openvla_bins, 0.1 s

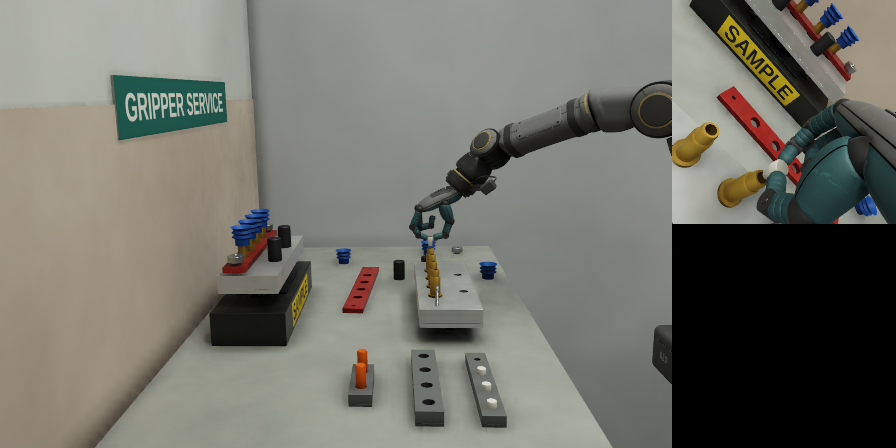R 186 34 1287, -4 98 21, -100 -6 8, 3, tips 15 28 90, 15 49 92, 5 37 54. Base. Camera 413, -3 -98 -20

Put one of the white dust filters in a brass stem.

128 130 128 128 128 128 1 128 128 128 128 128 128 128 128 128 128 128 128
